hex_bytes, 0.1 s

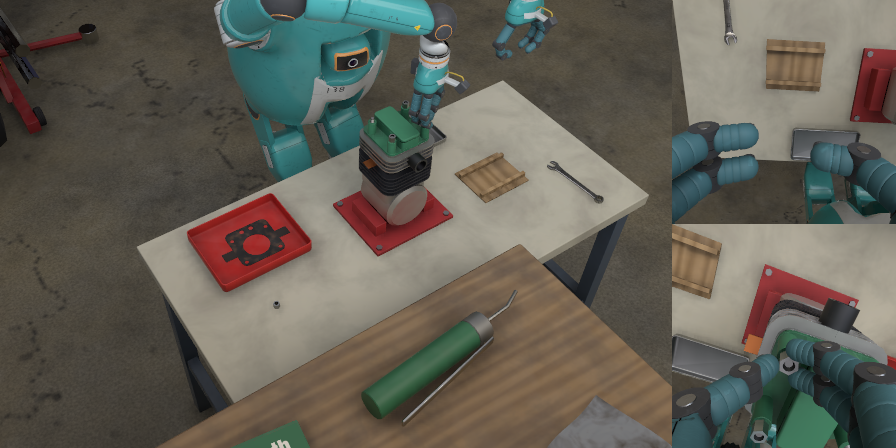R 186 1075 1248, 0 100 0, -56 0 -83, 5, tips 0 -12 145, 12 10 146, -12 10 147. L 389 1024 1400, 0 100 -1, -84 0 -55, 32, tips 0 25 129, 12 -24 130, -12 -24 130. Base. Camera 1374, 0 75 66, 100 1 0

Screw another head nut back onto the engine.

7F98067FD816806557E328007EB7FF80082880180082E7FE800800800800800800BF6800800800800800800800800800800800800
